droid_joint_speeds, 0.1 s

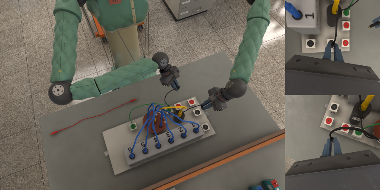R joints 76 26 -93 120 -138 73 67, 661 124 975, 47 31 -83, 55 -84 0, 9. L joints 89 48 -103 92 -63 62 -69, 824 208 982, -11 -49 -87, -98 22 0, 10. Torso joints 755. Base. Camera 1082 -182 1952, -42 10 -90, 35 93 -6

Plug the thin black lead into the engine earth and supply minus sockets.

[-0.06, -0.22, 0.03, -0.47, -0.34, -0.25, 0.00, 1.00, -0.20, -0.16, 0.21, -0.49, 0.36, 0.13, -0.52, 1.00, 0.018, 0.000, 0.000, 0.00]
